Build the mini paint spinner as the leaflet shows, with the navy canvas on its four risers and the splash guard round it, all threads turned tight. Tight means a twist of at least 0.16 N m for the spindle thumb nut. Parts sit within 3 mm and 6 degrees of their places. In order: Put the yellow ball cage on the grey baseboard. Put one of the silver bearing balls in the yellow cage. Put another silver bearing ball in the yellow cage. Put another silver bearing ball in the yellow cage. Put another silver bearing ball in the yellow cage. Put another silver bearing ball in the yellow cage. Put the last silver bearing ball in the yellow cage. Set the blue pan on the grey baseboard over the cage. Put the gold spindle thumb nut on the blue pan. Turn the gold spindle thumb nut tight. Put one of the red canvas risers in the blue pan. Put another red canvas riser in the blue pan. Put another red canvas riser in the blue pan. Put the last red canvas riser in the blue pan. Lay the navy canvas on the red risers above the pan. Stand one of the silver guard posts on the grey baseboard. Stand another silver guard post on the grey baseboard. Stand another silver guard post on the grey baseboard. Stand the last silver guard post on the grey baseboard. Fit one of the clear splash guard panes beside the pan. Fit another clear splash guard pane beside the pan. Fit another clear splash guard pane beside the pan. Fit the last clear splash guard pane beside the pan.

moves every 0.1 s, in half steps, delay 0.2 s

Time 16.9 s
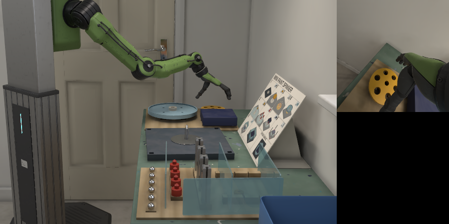C515 R556633813499600500600501502096t515470612i521624612m504624614r487625610e472587767

R499500499500500500500
hold
hold
hold
R499516501500498500500
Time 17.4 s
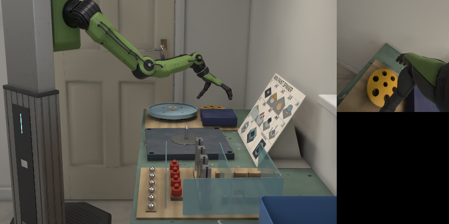C515 R556633812500600500600500502096t515470612i521624612m504624614r487625610e472587767

R497532503500496500500
R494548502500494500500
R494552502500492500500
R494544500500494500500
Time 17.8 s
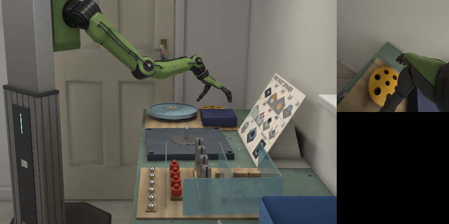C515 R556637813500600500600500504096t515470612i521624612m504624614r487625610e471588768

R497528500501496499500
R500516500
hold
hold
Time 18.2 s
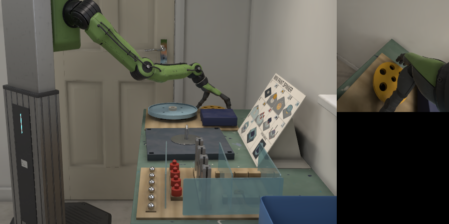C515 R555646813500600500600500508096t515470612i521624612m504624614r487625610e470589768

hold
Rt500505503i500495504m500495504r500495504
hold
Ri500494504m500495504r500495504
Ri500494504m500495504r500495504
Ri500494504m500495504r500495504
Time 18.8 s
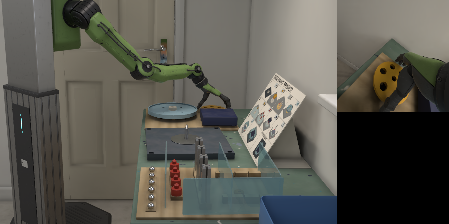C515 R555646813500600500600500508096t515473614i521620615m504621616r487621613e470589769

Rt500501501i500495503m500494503r500494504
Rt500503502i500494503m500493503r500494504
Rt500504502i500495503m500494503r500493503
Rt500505503i500501500m500495503r500494503
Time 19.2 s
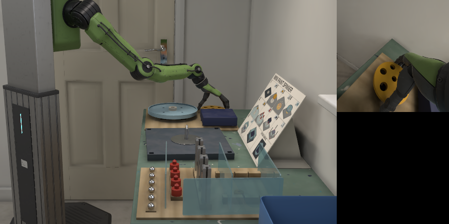C515 R555646813500600500600500508096t515475616i521613620m504615621r488615617e470589768

Rt500501501i500499500m500501500r500495502
Rt500505502i500495501m500499499
Rt500512504i500492503m500496500
Rt500516505i500491503m500494501r500497501
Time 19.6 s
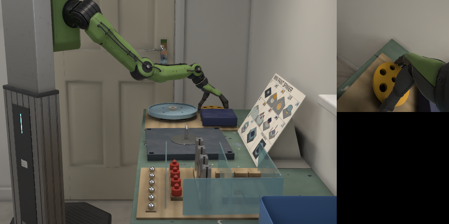C515 R555646813500600500600500508096t515478618i521612621m504611624r488608621e470589768

Ri500491503
Rt499513503i500490503r500496501
Rt499512503
Ri500489504
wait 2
R501480499500502500500t498510502m501493501
R501456499500506500500
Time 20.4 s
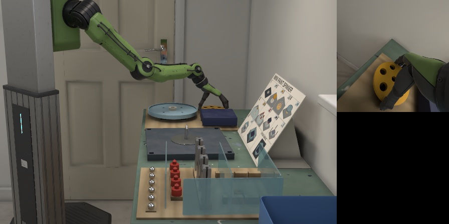C515 R555646813500600500600500508096t516482620i521612621m504611623r487608621e470589769

R501430499500508500500
R499416499500510500500
R499426499500508500500
R500450500500506500500t497509502i499488504m500492502r501495501
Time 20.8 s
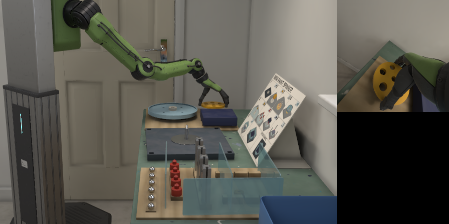C515 R555638813500600500600500504096t516482620i521612621m504611623r487608621e471588767

R500474500
hold
hold
Rt496509502
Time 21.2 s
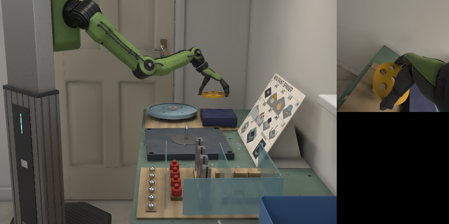C515 R555626813500600500600500499096t516482620i521612621m504611623r488608621e472587767

B500500499
B500500492
B500500480
B500500465
R500498497 B500500452
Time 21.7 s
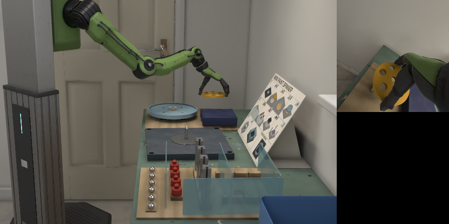C515 R555626811500600500600500499096t515481620i521611621m504611623r488608621e472587766

R500498497t497508501m501492501 B500500441
R500498497 B500500433
B500500428
R499500499500500500500 B500500426
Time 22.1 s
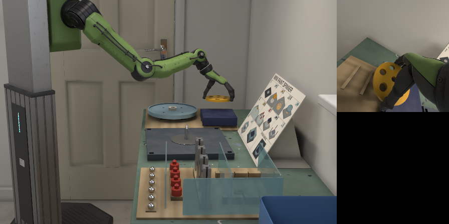C515 R560626786500600500599500485096t515481620i521611621m504611623r488608621e471587752

B500500427
R500498500 B500500431
B500500438
B500500447
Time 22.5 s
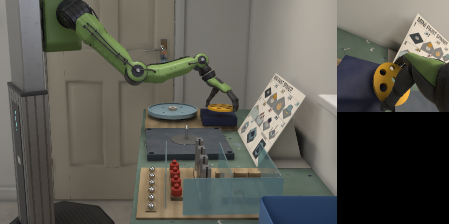C515 R559626748500600500594500466096t514481619i521611622m504610623r488608621e465587729

R499498501 B500500459
R500498503 B500500472
Rt499508502 B500500486
R501498504
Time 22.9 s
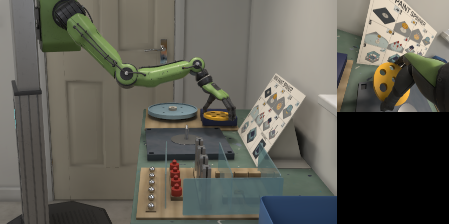C515 R552626715500600500587500450096t514481619i521611622m504610623r488608621e457587714

hold
hold
hold
R485492492500506500500
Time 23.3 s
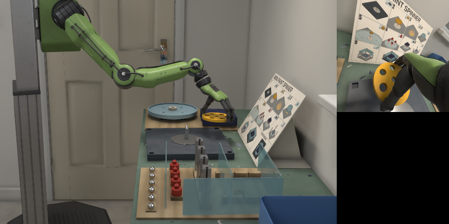C515 R550626708500600500585500447096t515481619i521611622m504610623r488608621e456586712

R470486484500514500500
R452484476500520500500
R441482470500526500500
R434484465500530500500
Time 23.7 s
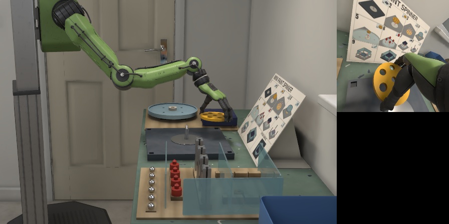C515 R548625707500600500583500445096t515481619i521611622m504610623r488608621e454588710

R434488465499532501500
R435496466500534503500
R438504469499532501500
R444512473500530500500
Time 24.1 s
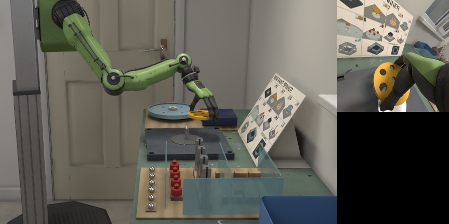C515 R534621700501600500568499427096t515481619i521611622m504610623r488608621e446590701

R450516474500528500500
R463516479500522503500
R475514487500514503500r500495502
R488508492
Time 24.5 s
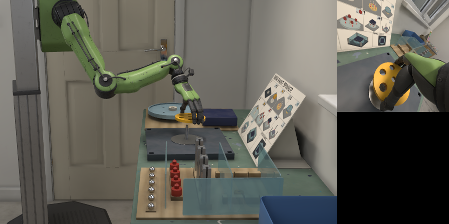C515 R523623694501600500552499415096t515481619i521611622m504610623r488608621e439592695

R495502497500502500500
Rr500493502
hold
R501498501
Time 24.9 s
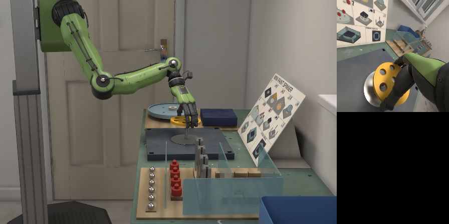C515 R518626692500600500544500410096t515481619i521611622m504610623r488607621e437592693

hold
hold
hold
R501502501499494499500
R505506503499488499500
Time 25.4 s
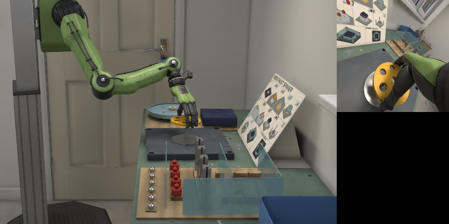C515 R519625692500600500544500410096t516481619i521610622m504610623r487607622e437592694

R505510503497486497500
R505516503499488499500
R504528502500490497500
R501544501501490499500
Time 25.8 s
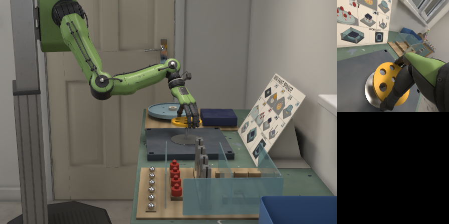C515 R519626692501600499549498413096t516481619i521610622m504610623r487607622e435592693

R499554501503490500500
R499558501503490500500
R499548501503490500500t497509503i499490503m501492502r501494502
R500532500501492499500
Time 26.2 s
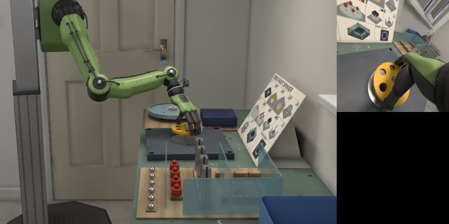C515 R520636692502600499557499418096t516481619i521610622m504610623r487607622e433594694

R500514500
hold
hold
R501504501
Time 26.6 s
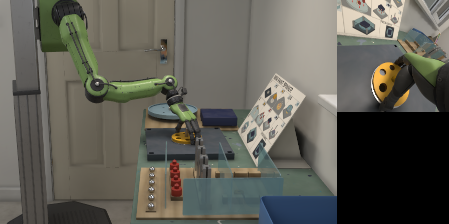C515 R520643692503600501561499421096t515480619i521610622m504610624r488606622e430596694

Rt497507502i500493502m500495501r501496501
Rt499502501i500498501m500498501r500499500
Rt500499500i500501500m500501500r500501500
R500504500t500498499i500502499m500502499r500502499
Rt500497498i500503498m500503498r500503498
R500504503t498497497i500504497m500504497r500504497
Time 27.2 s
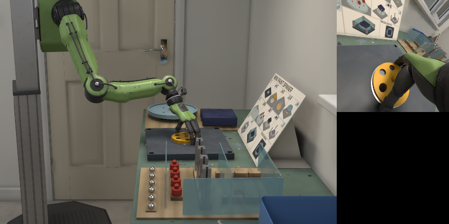C515 R520643692503600500561499421096t515478619i521611622m504610624r488607622e430596694

Rt502492493i500510493m500513491r500510493
Rt502494495m500512491r500513491
Rt499497497m500508494r500509494
Rt498501500m500501499r500506496
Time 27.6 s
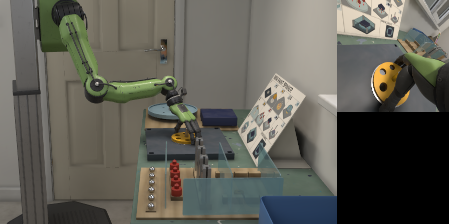C515 R520643692502600501561499421096t515473616i521616618m504616619r488613618e430596694

hold
hold
R500486500500504500500
R500470500500510500500
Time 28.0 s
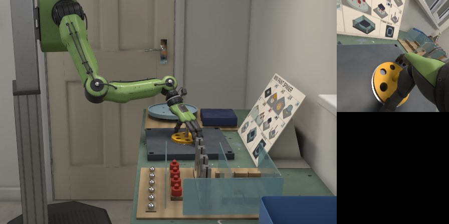C515 R520644692502600501561499421096t515471613i521622614m504623614r488623611e430596694

R500456500500514500500
R500450500500516500500
R501456501500514500500
R500470500500510503500
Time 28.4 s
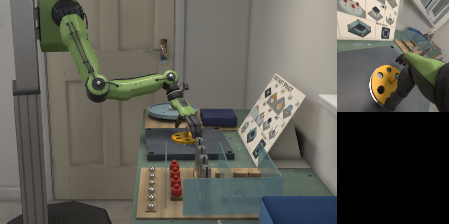C515 R520637692503600501555499416096t515471613i521622614m504623614r488624611e432595694

R500484500
hold
hold
hold
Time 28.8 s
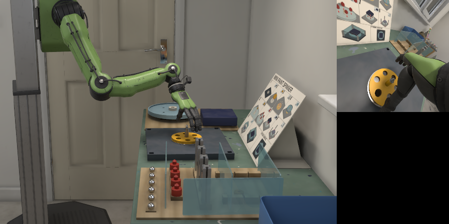C515 R520631692502600500550500413096t515471613i521622614m504623614r488624611e435593694

Rt500502502i500498502m500499501r500498501
Rt501506505i501493506m501495504r499476506
Rt501511508i502488509m501489508r500436496
Rt501513508i502487508m502486509r502425469
Rt500511505i501490505m501488507r503447452
Rr503479463
Rr501496484
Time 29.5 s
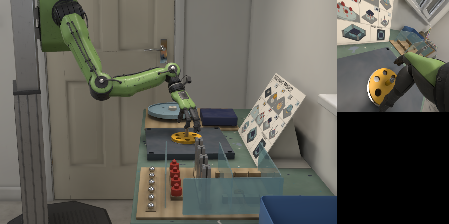C515 R520631692501600500550500413096t516481620i523611622m505613622r488561606e435593694

Rr500499494
R500496500t499509501i500496501m500496500r500500496
R500484500499504499500t499517501i500488501m500488500
R500468500500508497500t500516501i500488501m500488500
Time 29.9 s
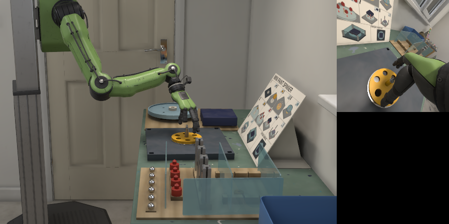C515 R520631692501600500550500413096t516488623i523606624m506606625r490540570e435593694

R500452500500512500500t500514500i500488500m500488500
R501444501500514500500t500514500i500489500m500488500
R500452500500512500500t500515500i500489500m500488500
R500466500500508500500t500514500i500489500m500488500
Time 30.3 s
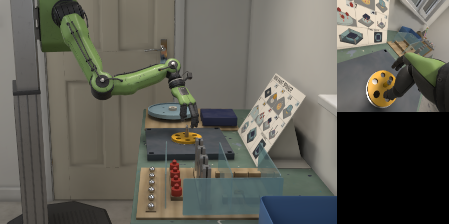C515 R520625692502600500545499411073t515505624i523592626m506593625r490540566e437592694

R500484500t500511500i500489500m500488500
R500494500i500488500m500488500
Rt500501500i500493500m500493500
Rt500501500i500494500m500495500
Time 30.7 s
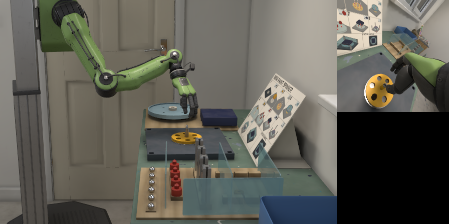C515 R520617692503600500539499408041t515522624i523578626m506578625r490540566e440590694

Ri500499500m500499500
Ri500497500m500497500 B500500496
Rt500504499i500497499m500497499 B500500485
Rt500501500i500498500m500498500 B500500468
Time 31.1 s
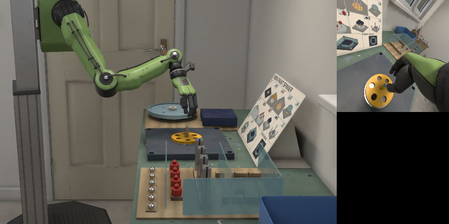C515 R520617692503600500539499408030t515525624i523569626m506570625r490540566e440590694

R499500499500502500500 B500500452
R497500497 B500500440
B500500434
B500500433
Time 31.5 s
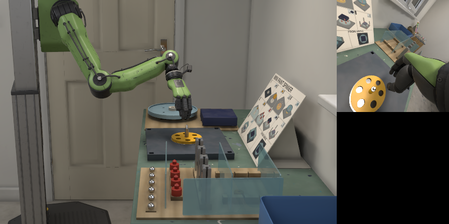C515 R513617680502600500531499405026t515526624i523567625m506568625r490540566e434590688

B500500439
B500500449
B500500462
B500500479
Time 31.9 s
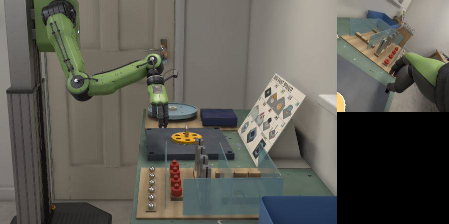C515 R492617653502600499511499401027t515526624i523567626m506568625r490540566e417590677

R501500501
R503500503
hold
hold
